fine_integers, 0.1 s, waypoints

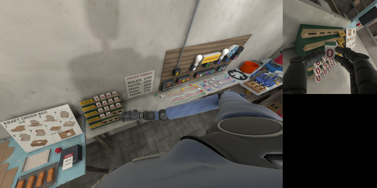R 568 -19 133, 51 79 -33, -61 61 51, 28, tips 0 -26 175, 15 25 177, -15 25 177. Base. Head -21 49. Camera 128 -36 884, 61 -23 -75, -36 -93 0
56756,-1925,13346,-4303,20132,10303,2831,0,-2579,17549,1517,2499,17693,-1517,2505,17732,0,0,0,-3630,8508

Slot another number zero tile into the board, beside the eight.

56540,-887,13297,-3899,18672,9621,1475,0,-1273,17122,1517,1524,17398,-1517,1437,17433,17,77,-4,-3589,8500
